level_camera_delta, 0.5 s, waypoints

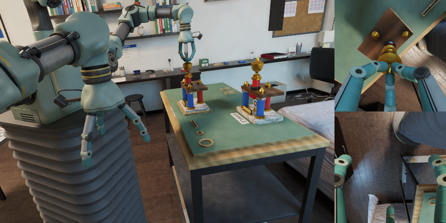R -157 230 418, 0 100 0, 41 0 91, 142, tips 0 -82 147, 71 41 147, -71 41 147. L 99 149 1145, 0 100 0, -17 0 -99, 8, tips 0 10 146, 11 -7 146, -11 -7 146. Base. Camera 463, -4 37 93, 99 10 0

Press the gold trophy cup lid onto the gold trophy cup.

R500500500500500500500 L500514500500500500492t500489494i485509491m516508491 B501500500
